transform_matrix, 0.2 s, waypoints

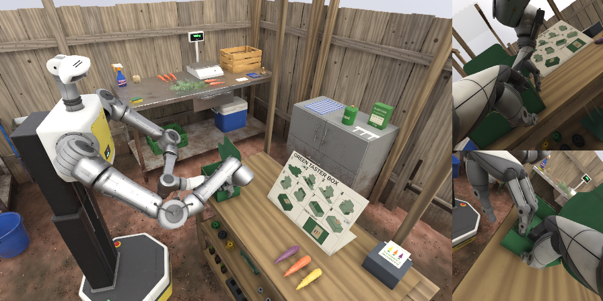R 648 -121 911, 0 3 -100, -25 97 3, 8, tips 17 40 132, 26 65 135, 7 65 135, -11 65 130. L 564 -121 930, 56 3 -83, -82 -10 -56, 64, tips 13 -14 134, 27 -100 135, 6 -88 136, -12 -88 131. Base. Camera 444 -1024 1822, 17 80 -57, 98 -21 0
right matrix: -0.967 -0.253 -0.004 0.648 -0.253 0.967 0.031 -0.121 -0.004 0.031 -1.000 0.911; gripper: 0.008; thumb: 0.017 0.040 0.132; index: 0.026 0.065 0.135; middle: 0.007 0.065 0.135; ring: -0.011 0.065 0.130
left matrix: 0.101 -0.820 0.563 0.564 -0.994 -0.100 0.033 -0.121 0.029 -0.563 -0.826 0.930; gripper: 0.064; thumb: 0.013 -0.014 0.134; index: 0.027 -0.100 0.135; middle: 0.006 -0.088 0.136; ring: -0.012 -0.088 0.131
base: 0.000 0.000 0.000

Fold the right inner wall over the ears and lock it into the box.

right matrix: -0.967 -0.253 -0.005 0.650 -0.254 0.967 0.031 -0.121 -0.003 0.031 -1.000 0.910; gripper: 0.006; thumb: 0.018 0.043 0.132; middle: 0.007 0.064 0.135; ring: -0.011 0.064 0.130
left matrix: 0.110 -0.860 0.498 0.568 -0.994 -0.096 0.053 -0.117 0.002 -0.501 -0.866 0.911; gripper: 0.048; thumb: 0.012 -0.014 0.134; index: 0.024 -0.062 0.133
